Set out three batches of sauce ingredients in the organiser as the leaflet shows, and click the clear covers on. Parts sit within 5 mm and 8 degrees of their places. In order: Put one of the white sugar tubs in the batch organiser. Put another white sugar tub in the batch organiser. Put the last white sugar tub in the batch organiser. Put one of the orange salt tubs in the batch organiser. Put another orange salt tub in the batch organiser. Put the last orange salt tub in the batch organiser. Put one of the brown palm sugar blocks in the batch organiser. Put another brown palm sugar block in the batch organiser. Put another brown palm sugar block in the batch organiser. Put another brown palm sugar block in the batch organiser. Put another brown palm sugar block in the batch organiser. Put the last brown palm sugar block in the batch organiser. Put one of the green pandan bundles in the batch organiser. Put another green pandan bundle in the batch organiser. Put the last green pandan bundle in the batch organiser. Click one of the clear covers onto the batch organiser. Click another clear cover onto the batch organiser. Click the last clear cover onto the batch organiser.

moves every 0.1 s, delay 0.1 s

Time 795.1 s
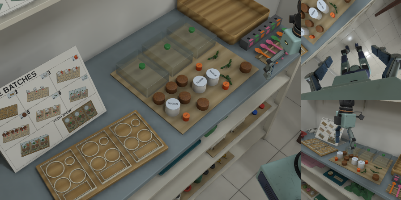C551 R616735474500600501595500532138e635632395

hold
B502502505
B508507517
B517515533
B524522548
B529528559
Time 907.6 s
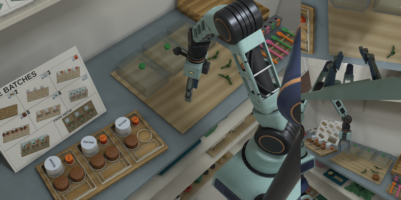C551 R547780497500600500539500592064e554646437

R543500534e511507526
R543500535e511508526
R543501535e512511528
R543502535500500500500e513512528
R543502534
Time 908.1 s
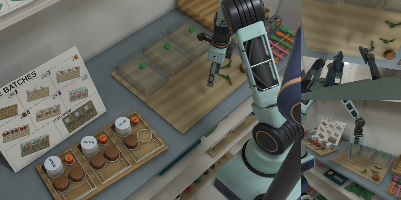C551 R569780514500600499539501592064e561652453

R542503534
R542504534
R542505534
R541505533
R537506530e516520524
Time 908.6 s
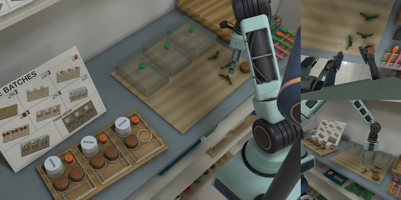C551 R592782533500600499539501592064e571661468

R533508526e514520522
R524511519
R516513513
R507512506
R502509502
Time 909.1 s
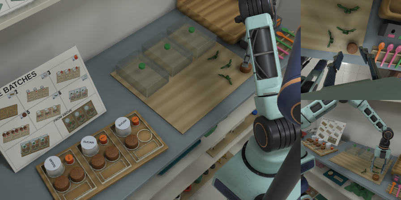C551 R606788544500600499539501592064e577670478

hold
hold
hold
hold
hold
R500505500
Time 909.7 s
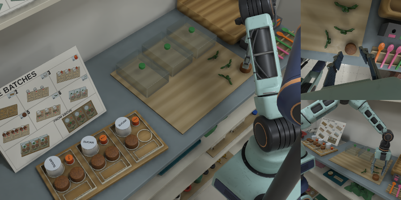C551 R606789544500600500539500592064e577670478

R501509500
R501513500
R500515500
R500513499
R500508500
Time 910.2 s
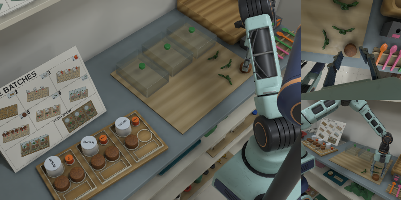C551 R607795544500600500539500592064e577673480

R500503500
hold
R500500500500500500480
hold
hold
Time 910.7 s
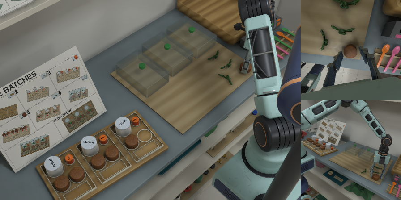C551 R607796544500600500539500592056e577674480

hold
hold
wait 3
R500496500
R499492499
R493488494
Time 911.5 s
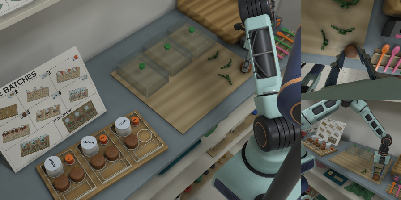C551 R607795544500600500539500592048e577673480

R484486487500498500500
R475486480500497500500
R467488474500496500500e480479477
R463490470500496500500e478480475
R460491468499496500500
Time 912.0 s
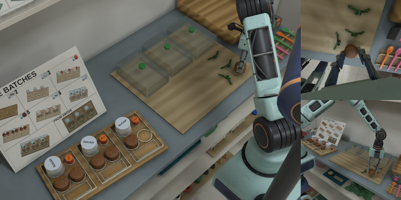C551 R594789534500600501534499594048e569662469

R460492467499496500500
R460494467499495500500
R459495467499495500500
R459495467499495500500
R459495467499495500500
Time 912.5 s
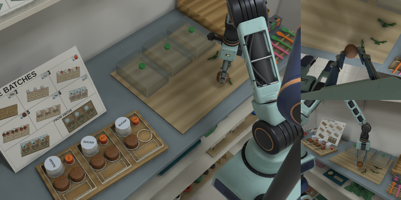C551 R569785514500600501525499597048e561652453

R459496467499496500500e486489473
R458497466499496500500e485490473
R459497467500495501500e488491475
R460497467500495501500
R460497467499496500500
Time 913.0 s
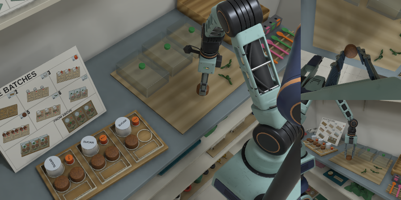C551 R549783498500600501517499598048e554647439

R459498467499496500500
R459499467499495500500
R459499467500495500500
R459499467500495501500
R459500467500495501500
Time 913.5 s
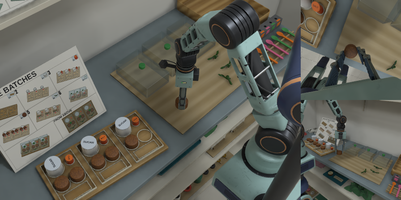C551 R526783479501600500509500600048e548645427

R460501468500496501500e487504480
R460502468499496500500
R460503468499495500500
R464505472500495501500
R470506475500497501500
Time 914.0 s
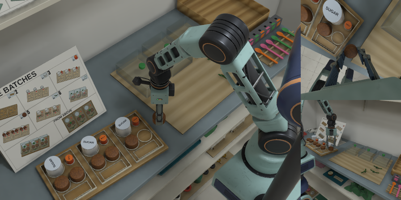C551 R504784462501600500500500600048e541648417

R477508481500498500500
R483509486499498500500
R492509493
R497507498
R500504500500500501500
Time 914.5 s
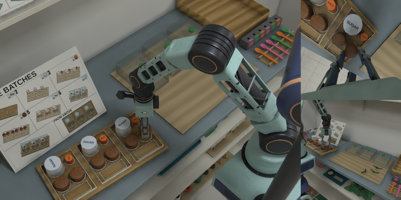C551 R495789454500600500497500600048e535652415

hold
hold
hold
hold
R500503500
R500506501
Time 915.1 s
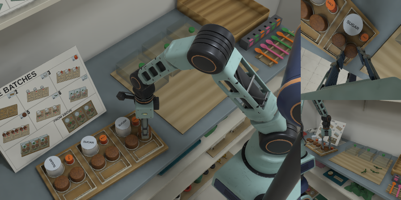C551 R495789454500600500497500600048e535652416

R500508501
R500509500
R500508500
R500505500501500500512
R500502500
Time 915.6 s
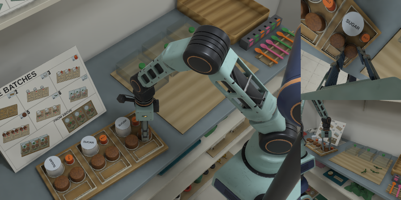C551 R495794454500600500497500600048e533654417

hold
R500500500
hold
hold
R500496500
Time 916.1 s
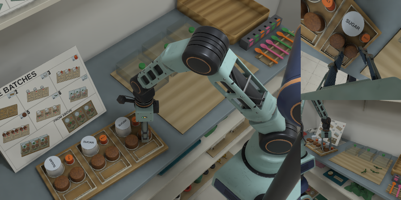C551 R495793454500600501497499600060e533654417

R500490501
R503483503499499500500e509492495
R506478508499498500500e513489497
R515481521500496500500
R525487534500494500472
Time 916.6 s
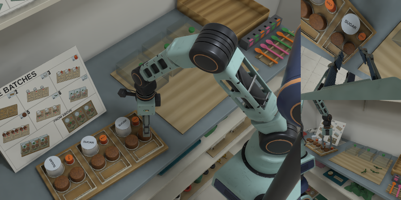C551 R500784461500600500492500600060e539650417

R531491542500493500500
R532493544500492500500
R532495544500492499500
R532496544500492499500
R533497545500492500500e508503524
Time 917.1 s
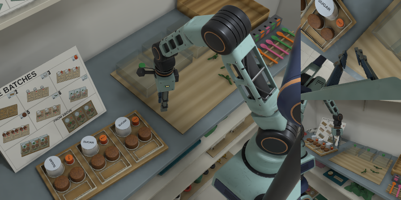C551 R517781485500600500477500597032e546648431

R532498545500492500500
R532499544500492500500
R532499545501491500500
R533499545501491500500
R533499545501492500500
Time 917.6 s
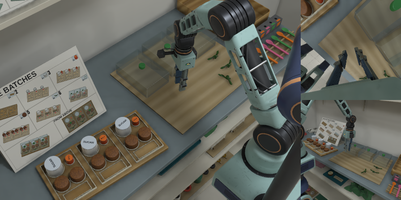C551 R534780507500600500463500593032e552651446

R532500544501492500500
R532501544500492500500e509514528
R532502545500492500500e510517528
R532503545501492500500e513518529
R533503545501492500500
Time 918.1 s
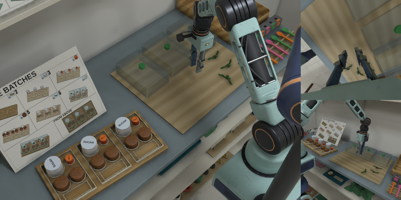C551 R552781532500600499449501586032e559660462

R532503544501492500500
R533505545501492500500
R532506544501492500500
R529508540501493500500
R525509534501494500500
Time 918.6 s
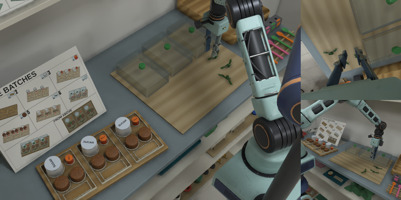C551 R571784557500600499436501577032e569674478

R518512525501496500500
R512513517501497500500
R505512508
R501509502e497505502
R500505500
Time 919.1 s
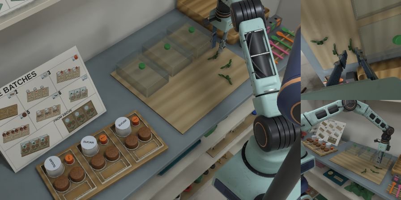C551 R575789564500600500433500574032e573683485

hold
hold
hold
hold
R501504499
R501509498
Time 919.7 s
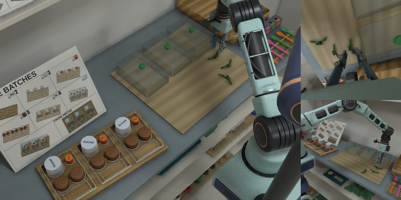C551 R575790564500600500433500574032e572683484

R501516498
R501519499500500501500
R501518500
R501514500
R500509500
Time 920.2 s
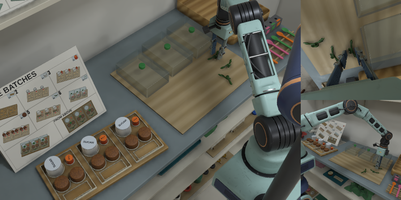C551 R576799563500600500433500574032e573687487

R500506500
hold
hold
R500502500500500500490
R500502500500500500490
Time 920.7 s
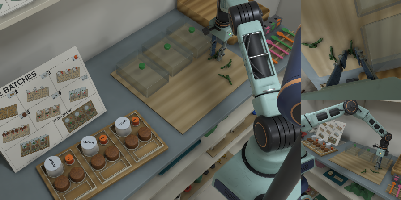C551 R576800563500600500433500574031e573687487

R500502500500500500490
R500502500500500500489
hold
hold
hold
